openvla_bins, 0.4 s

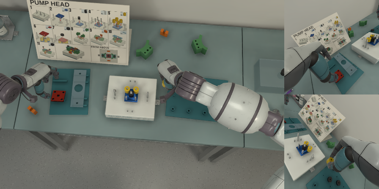R 95 -52 1353, -1 32 95, -38 -88 29, 7, tips 22 39 153, 23 77 155, 9 55 79. L -365 -37 1355, 19 37 91, -32 90 -30, 43, tips 21 -15 153, 21 -101 154, 8 -55 93. Base. Camera 1437, 1 -32 -95

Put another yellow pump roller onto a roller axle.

53 144 111 129 117 91 0 128 128 128 128 128 128 128 128 128 128 128 128 128 128 128 92 128 128 128 128 128 128 128 128 128 128 128 128
